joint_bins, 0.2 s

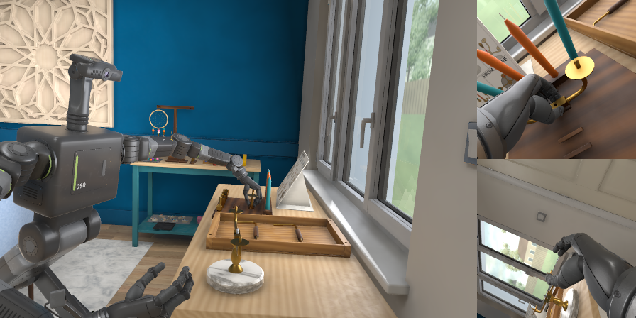R joints 64 59 -87 74 -129 -57 -51, 583 -277 169, 11 90 41, 99 -15 5, 50, tips 15 14 125, 24 79 125, 6 79 125, -10 40 66, -21 39 59. L joints 93 86 -111 44 142 -47 -47, 394 755 37, 2 -12 -99, -97 -23 0, 14, tips 15 -34 124, 20 -62 125, 4 -64 125, -13 -60 121, -27 -60 110. Torso joints 196. Base. Camera 939 -850 499, -36 92 -14, 93 37 5

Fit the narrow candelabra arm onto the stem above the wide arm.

128 128 128 128 128 128 128 133 128 128 128 128 128 128 128 128 128 128 128 128 128 128 128 138 134 134 138 106 125 142 0 128 128 128 128 128 128 128 128 128 128 128 128 128 128 128 128 128 128 128
